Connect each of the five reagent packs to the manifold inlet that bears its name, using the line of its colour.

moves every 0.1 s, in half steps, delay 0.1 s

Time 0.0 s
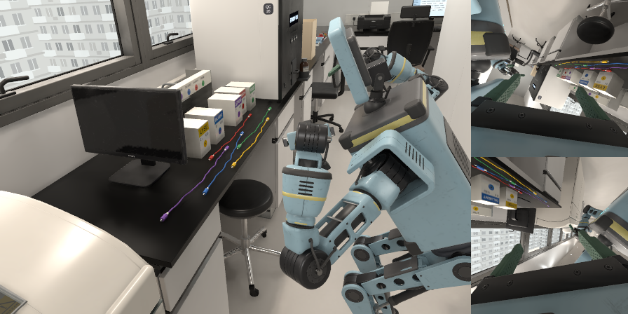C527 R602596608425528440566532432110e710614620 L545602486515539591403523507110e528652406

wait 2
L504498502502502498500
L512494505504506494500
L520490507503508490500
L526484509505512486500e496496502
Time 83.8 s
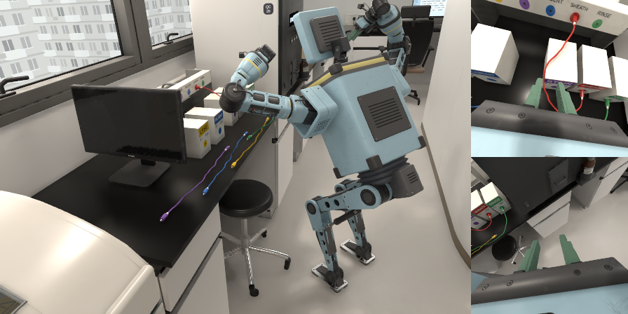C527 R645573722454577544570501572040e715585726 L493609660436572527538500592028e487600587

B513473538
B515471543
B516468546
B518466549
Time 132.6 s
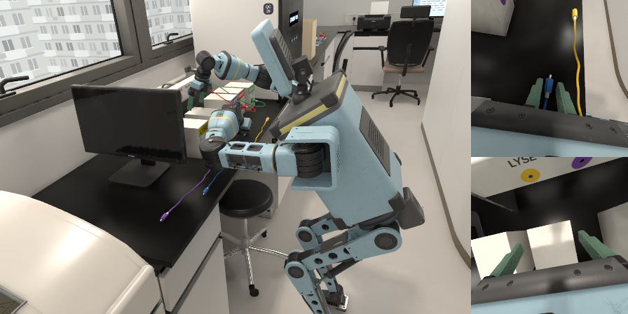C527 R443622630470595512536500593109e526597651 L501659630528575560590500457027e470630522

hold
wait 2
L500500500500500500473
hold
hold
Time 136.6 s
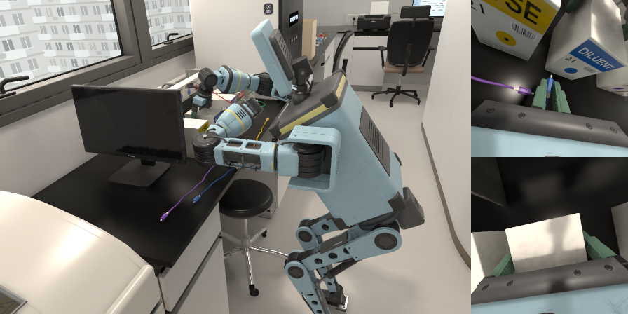C527 R444641630470595511535500594109e528608656 L477647601446570547533466588013e465621512

R500500500500500500480
hold
hold
hold
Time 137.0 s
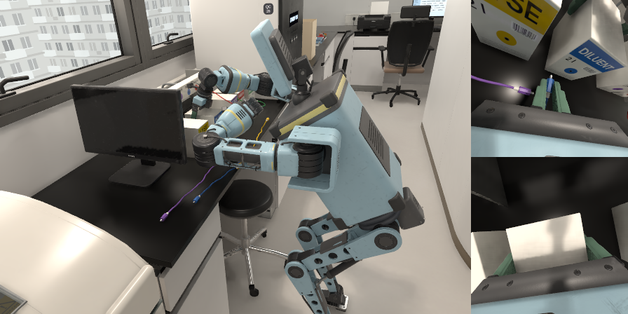C527 R444641630469595511535500594101e527607656 L477647601446570547533466588013e465621512

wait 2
L500502508
R500502502 L501504520
R500504502 L504504538
R500506502 L505506552
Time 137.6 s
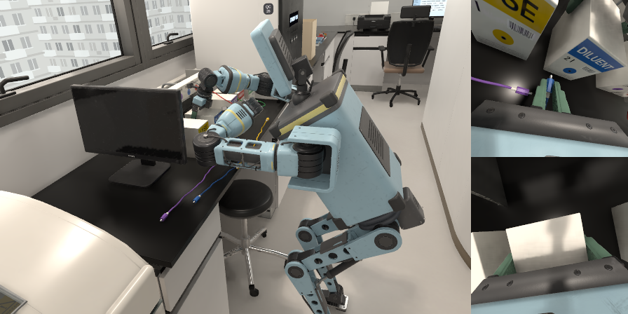C527 R444641630470595511535500594101e527607656 L477647603446570547533466588013e465621514

R500508502 L503506554e518496541
L496506548500502500500e516494533
L490502533
R500510502 L487502517
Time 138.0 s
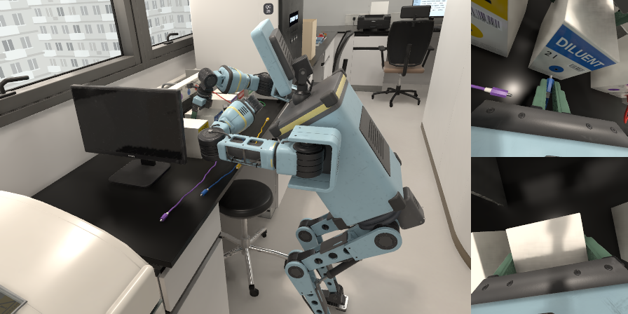C527 R444641630470595511535500594100e527607656 L478648614446570547533466588013e469621522

L490500506
L496500502
hold
hold
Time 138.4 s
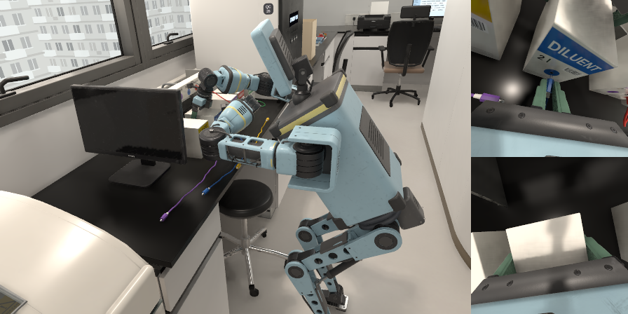C527 R443641630470595511535500594100e527607656 L476648616447570548534466588013e469621523

hold
L498500502
L492500504
L490500505500498500500
L490500505
L488500505
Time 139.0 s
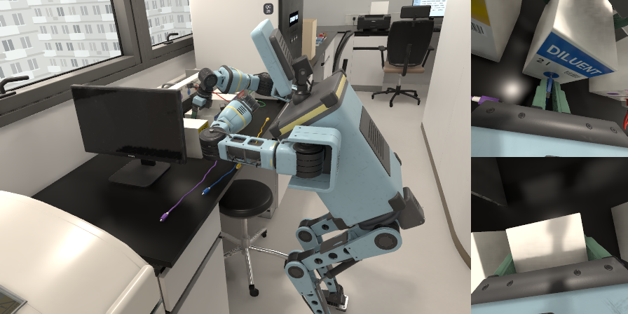C527 R443641630469595512535500594100e527607656 L475648617447570547533466588013e469621523

L486500507502500502500
L482498507502500504500
L476498507
L474498509502498506500
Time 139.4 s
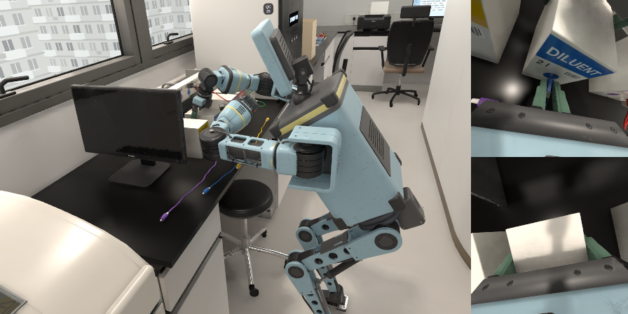C527 R443641630469594512536500593100e527608656 L474648617447570547534466588013e470621523

L474496509
L470496510504498506500
L468494510504498508500
L464494510
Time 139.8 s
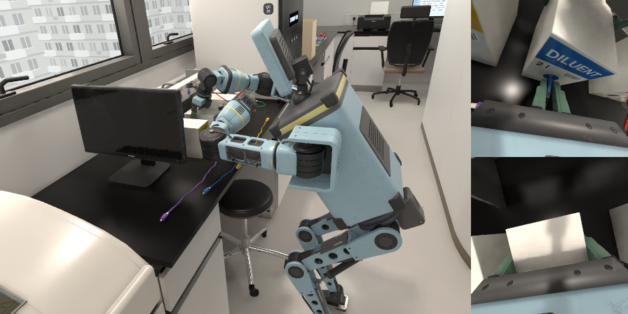C527 R443641631469594513536499593100e527607655 L473648618447570548535466587013e469621523

L462494510504496508500
L460492510506496510500
L462492510
L458492510
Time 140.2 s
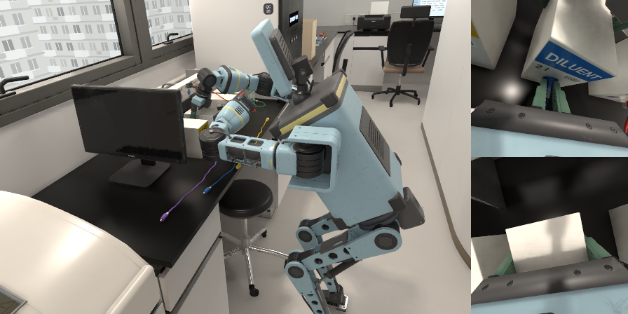C527 R442641631470594513536499593100e527607655 L471648619447569549536466587013e469621523

L455492512505494510500
R500502500500500500500 L500500500500500500500
hold
hold
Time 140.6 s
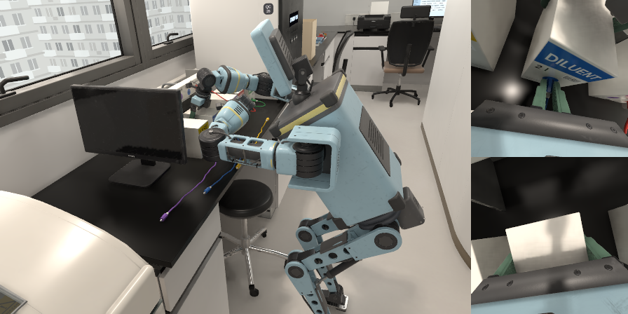C527 R442641632470594514537499593100e527607655 L471648619447570548536466587013e469622523

hold
hold
hold
R500502500500500500510 L500502500500500500517
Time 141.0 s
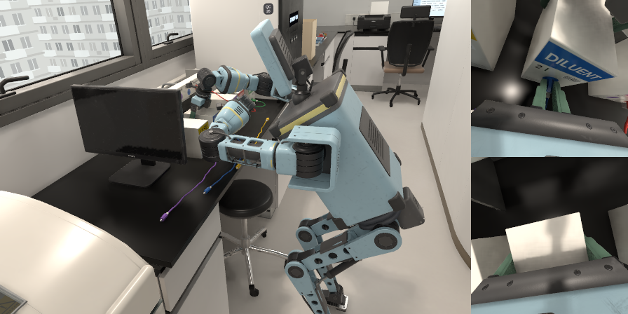C527 R442641632470594513537499593100e527607655 L471648619447570549536466587013e469622523

hold
L500500500
hold
hold
hold
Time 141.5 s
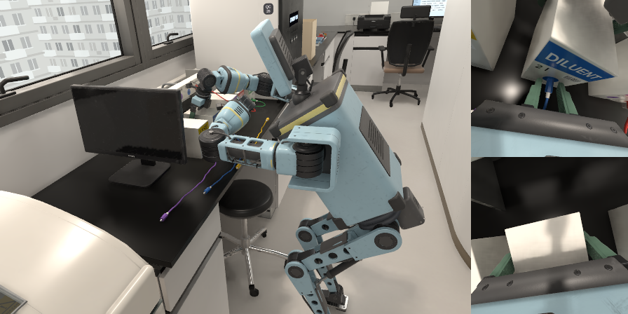C527 R442641632470594514537498593110e527607655 L471648619447570549536466587030e469622523

R500486500 L508490496
R500470500 L515478487
R502450498 L521466471500504500500e491476480
R502436496500498500500 L520462451498510500500
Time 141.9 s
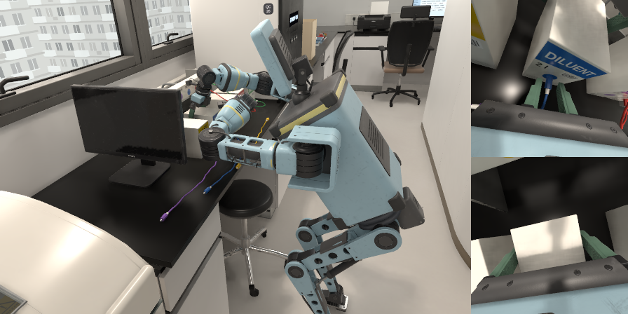C527 R442638632469594514537499593110e527606655 L473646618447570549536466587030e469621523

R497426484500494500500 L506476426498518502500
R494428468500488502500 L491494406496526502500
R487444441500478506500 L483504397496532502500e467512371
R484460421500468508500 L483506397496534502500e477510361
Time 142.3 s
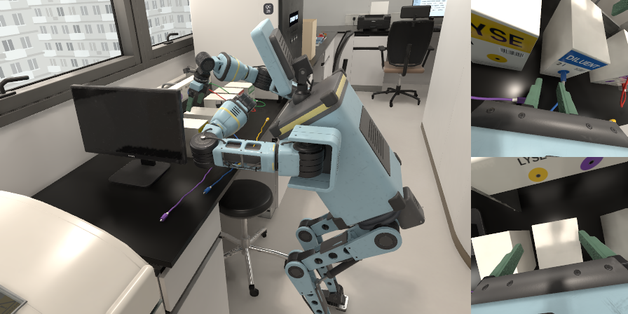C527 R441621627467594511530499595110e525598650 L474641600454570555550469581030e463619507

R484468413501466510500 L483504397494534502500
R484468413501466510500e484484465 L481504395494532504500
R484468413501464510500e486478463 L481504395496532504500
R488470415500464508495e486486463 L483504395496532502500
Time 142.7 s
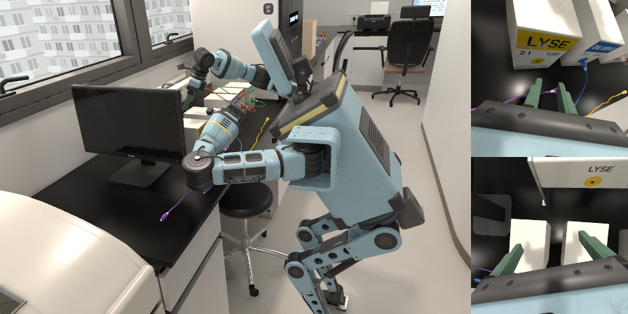C527 R437614608459591501504500600110e521595642 L469642577467570563570473567030e460622477

R498478418500466508500e486496471 L483500395496532502500
R506486422500466508491e493500482 L485492397494530504503
R516496429498466508500 L487474403494522504500
R527502435496464506489 L487452407496516504500
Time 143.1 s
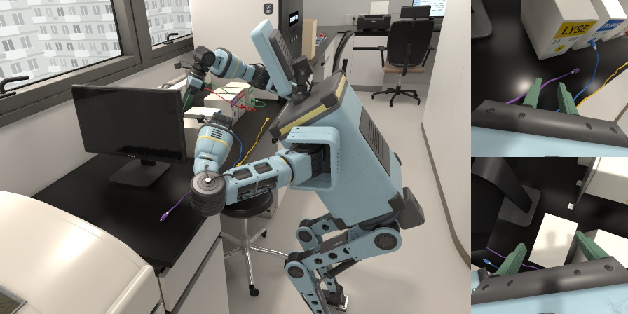C527 R436610592455589492481500598097e519593636 L466641557479572566582476551032e469623447

R537512440496464506500 L490434418496510506500
R543518444496466506487 L492422428494504506503
R549524447496466504500 L495414434494500506500
R551526447496464504488 L495412438494498506503
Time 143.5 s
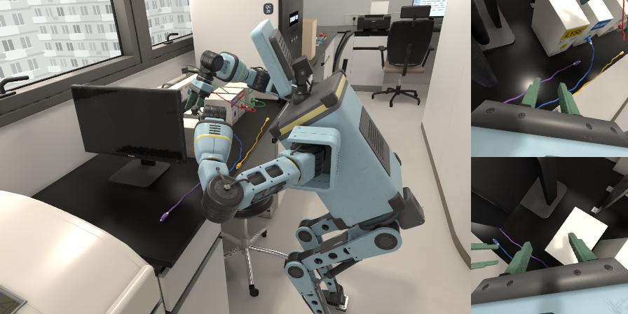C527 R444612578455586477456500590073e519597639 L464628539482573566587481545036e479618432

R553524445496464504500e501526516 L493412438496496506500e523466483
R553524447496464504488e501524512 L487412439494494506500
R553526449496464502500e497528510 L475414439492488506500
R553526447496464504488e494530502 L461418442492480508500
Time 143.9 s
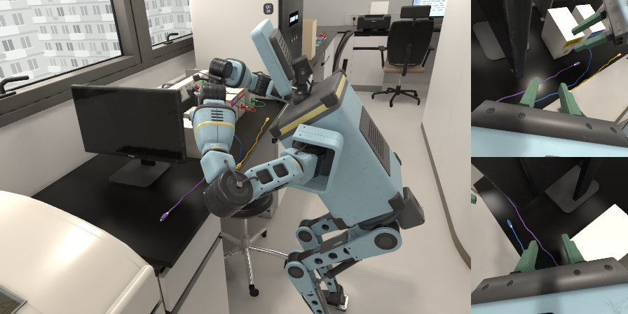C527 R457618565461584461431501572048e519603642 L462606523475574562586488549039e484612427

R553528439496466504500e492532496 L449428449491474510500
R552534429494468504492e487532487 L446438457491470510500
R542540422492476506500e485534481 L456456470492476508500
R530548414490486506500e483532473 L471474481496484506500
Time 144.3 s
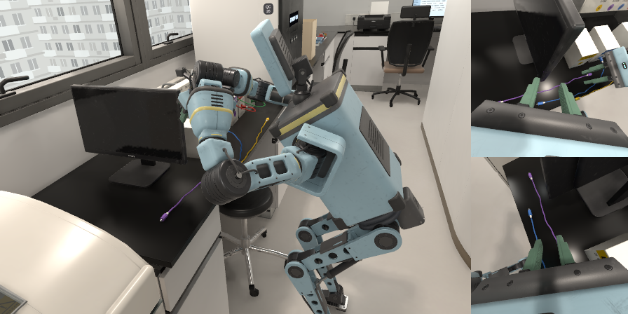C527 R468624550469580449415500553028e517610641 L451591512459575551576498565039e483605430

R515550409490498506500e478530459 L486488491498492502500
R501548410488508507500e477526451
R496548416488512505500e479528451
R494542426490512505500
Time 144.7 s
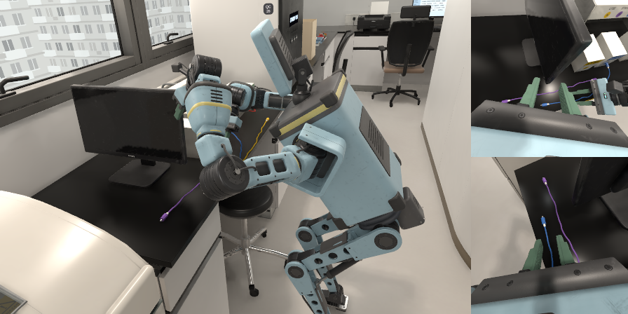C527 R470635531465574443415500553028e512617633 L449589511455575548573500568039e482603431

R495532448492510504500
R496518468494506502500
R499508486
hold
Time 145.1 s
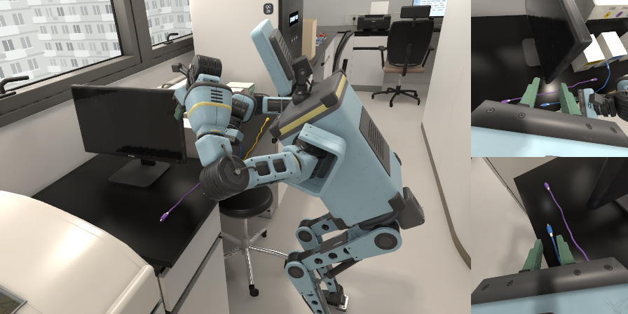C527 R470641520459571442419501558028e509621625 L449589511455575548573500568039e482603431

hold
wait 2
R494504492
R487512481500496500500
R476524463500490500500
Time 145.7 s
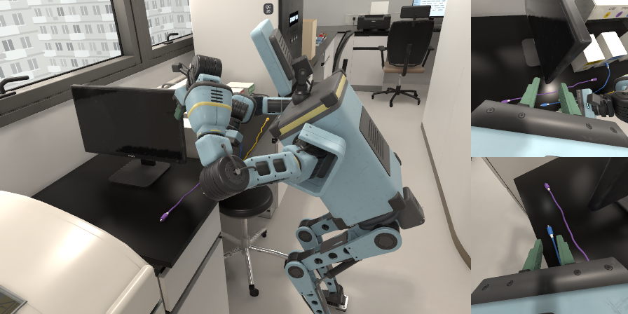C527 R469642519460571442418501558028e509622624 L449589511455575548573500568039e482603431

R468532452500486502500
R470546453500488502500
R478554465500490500500
R487546483
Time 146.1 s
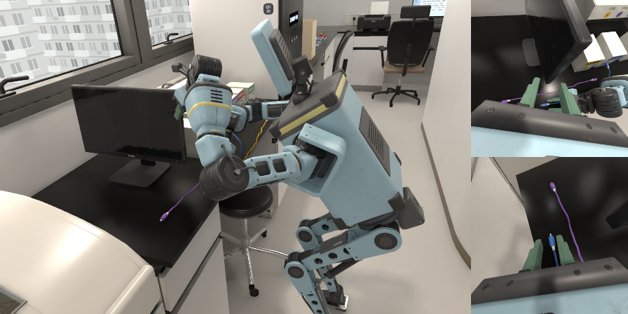C527 R463650510465571439413500550028e507626615 L449589511455575548573500569039e482603431

R496530494e500508496
R500514500e500500502
hold
hold
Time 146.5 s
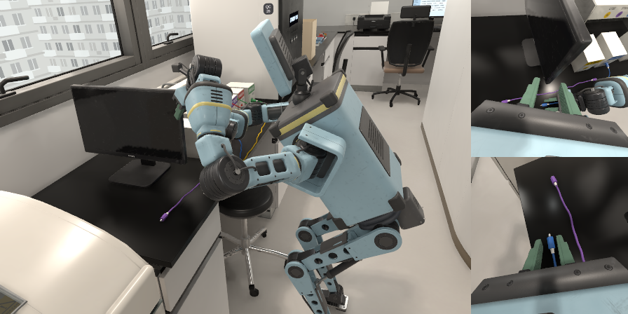C527 R462656508466571438413501549028e507629613 L449589511455575548573500568039e482603431

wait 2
R500504498
R500508498500498500500
R500510496
R500510496
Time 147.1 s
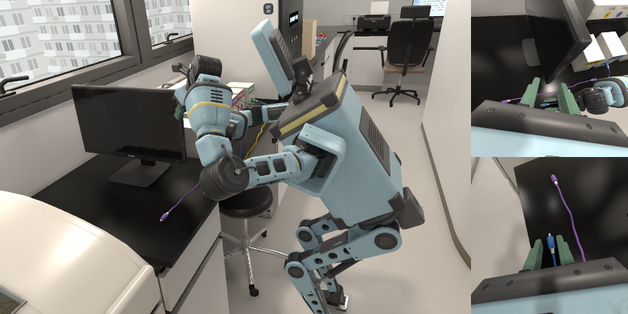C527 R462657508466571438412501548028e507630613 L449589511455575548573500568039e482603431

R500510498
R500510500
R500512500
R500512500
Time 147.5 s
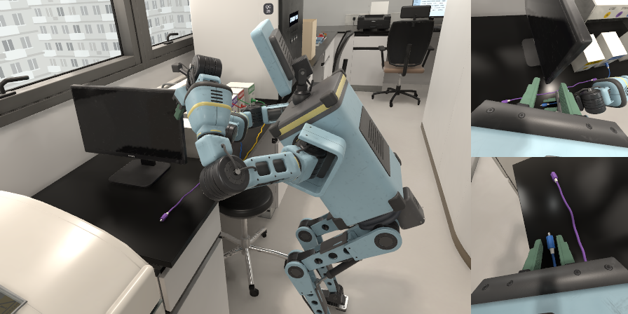C527 R462659507466571438412501548028e508631613 L449589511455575548573500568039e482603431

R500512500
R500512500
R500512500
R500514500
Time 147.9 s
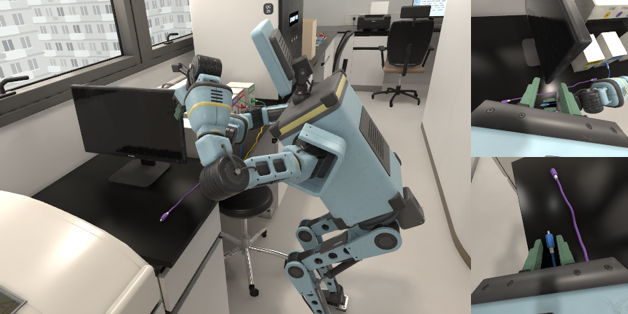C527 R462661507466570437412501548028e508633613 L449589511455575548573500568039e482603431

R500500500
hold
hold
hold
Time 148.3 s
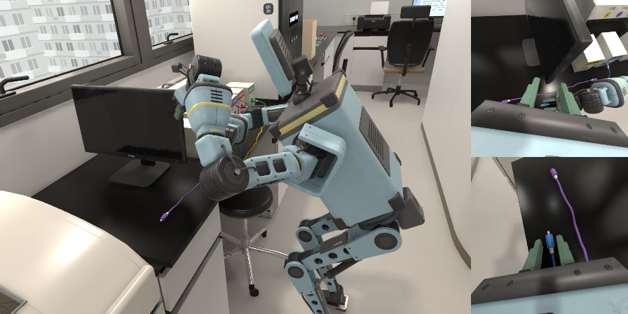C527 R462661507466570437412501548028e508633613 L449589511455575548573500568039e482603431

hold
hold
R498500500
R498500498502500502472
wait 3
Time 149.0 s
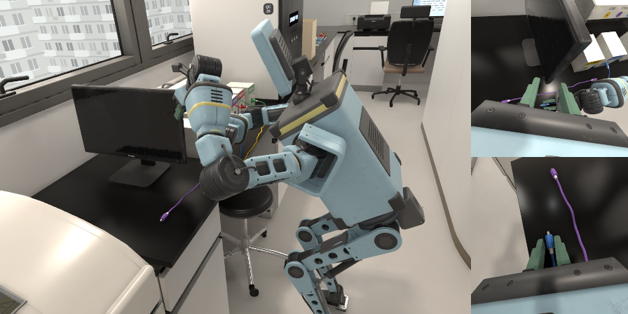C527 R462661507466571438412500548014e508632612 L449589511455575548573500568039e482603431

hold
hold
R500488500
R500472504
R501452522
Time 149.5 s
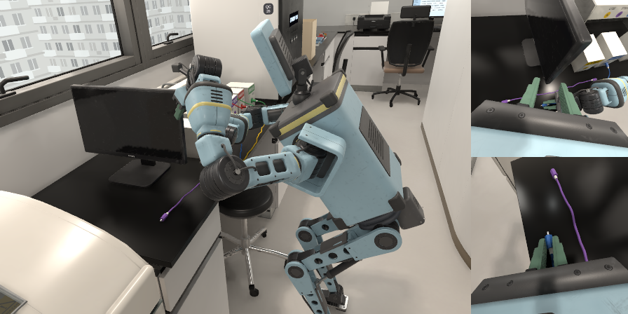C527 R462660507466571438412500548013e508632612 L449589511455575548573500568039e482603431

R502440544
R502442570500504500500
R502448586e516474575
R501448592500504500500
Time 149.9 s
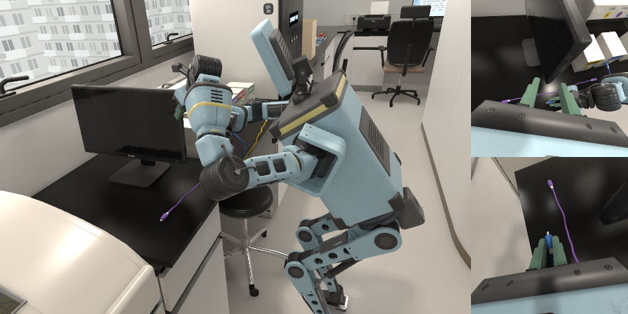C527 R462649516465571439413499549013e508627620 L449589511455575548573500568039e482603431

R501448594500504500500
R503450592500504500500
R501450594500504500500
R501450594500504500500
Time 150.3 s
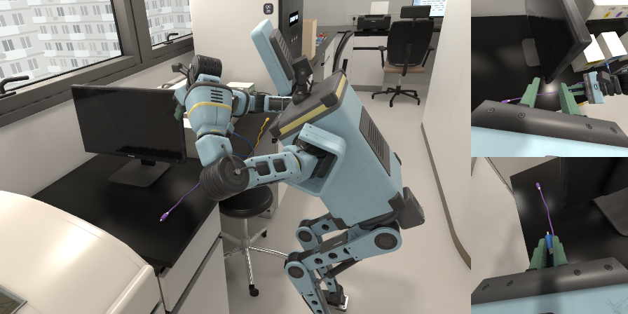C527 R462637537463571440415499552013e514622636 L449589511455575548573500568039e482603431

R501450594500506500500e535478562
R497454594500510500500e537478558
R491458597500516500500e539482554
R483464599498524500500e538484548
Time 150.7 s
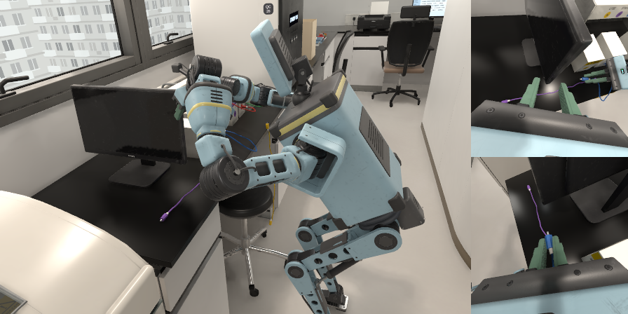C527 R462627558460570442417499556013e522618650 L449589511455575548573500568039e482603431

R477470601498530500500e538484544
R475478597500534500500e536484538
R473482594500536500500
R473484592500536500500
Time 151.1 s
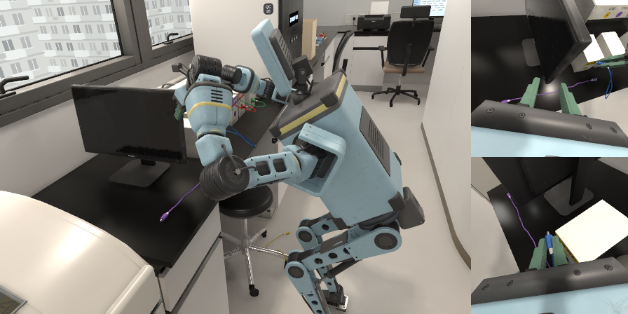C527 R458620580448570451431500573013e530615660 L449589511455575548573500568039e482603431

R473484592500536500500
R473484592500536500500
R473484592500538500500
R475486591500538500500
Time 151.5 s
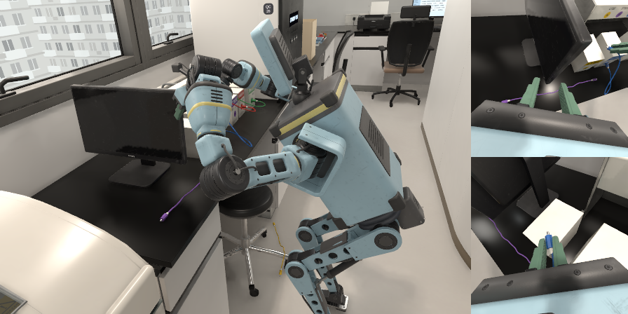C527 R452617600437570467454500589013e536613666 L449589511455575548573500568039e482603431

R475486589500536500500e519484513
R474490587500536502500e521484513
R474492587500536502500
R474494585498536500500
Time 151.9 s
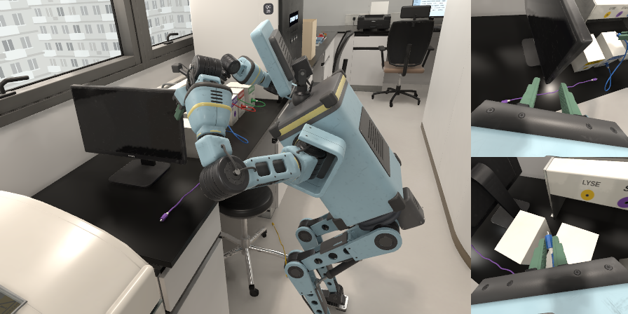C527 R447614620430570486480500598013e541610669 L449589511455575548573500568039e482603431

R474498585498538500500
R474496583500538500500
R474498583500536500500
R476500579500536502500
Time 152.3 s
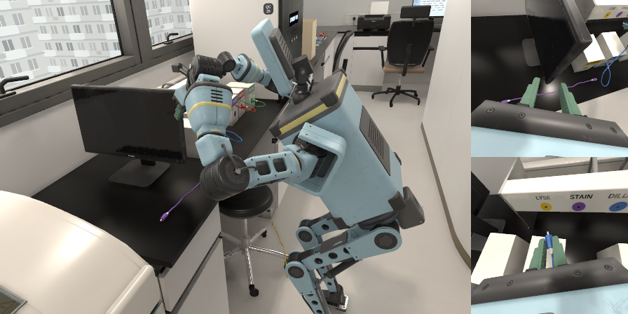C527 R441613639429570506508500600013e541609669 L449589511455575548573500568039e482603431

R478500575500534502500
R483498559500526500500
R490498537502518500500
R495500518
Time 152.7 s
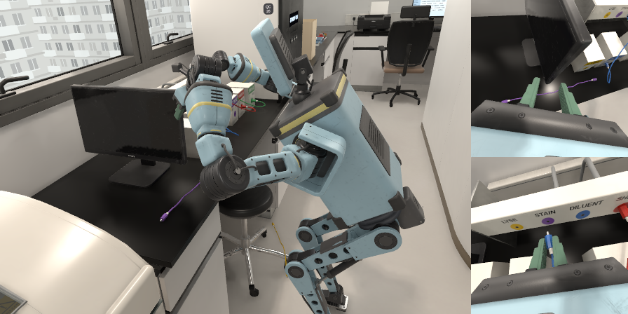C527 R437613655432570523532500595013e539608667 L449589511455575548573500568039e482602431

R498500504500502500500
hold
R500500500
hold
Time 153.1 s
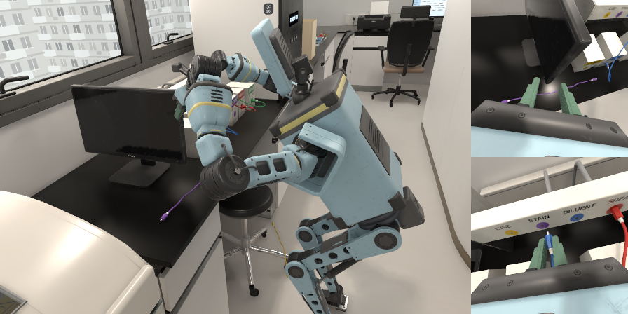C527 R436613657433569526536500593013e539607667 L449589511455575548573500568039e482602431

hold
R503504512e508496506 Le500502500
R503510526
R506514546
R507518560
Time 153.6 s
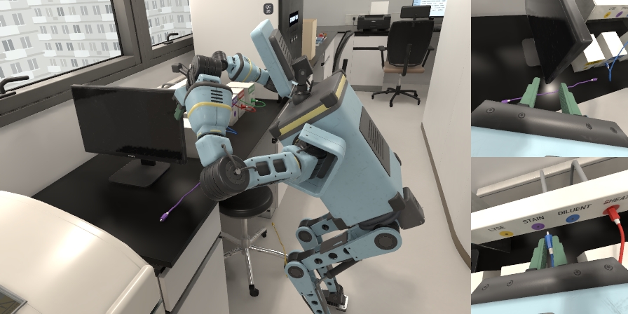C527 R437614661433569526536500593013e540607668 L449589511455575548573500568039e482603431

R505522564
R503520558500502502500
R494512542
R485506523
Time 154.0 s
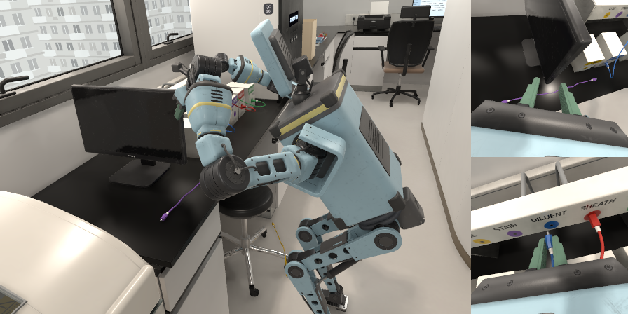C527 R438619674433569526536500593013e544611671 L449589511455575548573500568039e482603431

R488502509
R496500502
hold
hold
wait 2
